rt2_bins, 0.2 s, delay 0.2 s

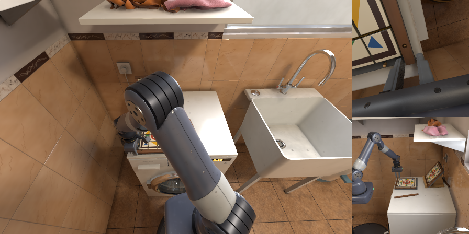R 407 312 34, 0 0 -100, -100 8 0, 24. Base. Camera 19 146 711, 66 -7 -75, -11 -99 0

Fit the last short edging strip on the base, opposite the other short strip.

0 129 127 135 128 128 128 200 128 128 128
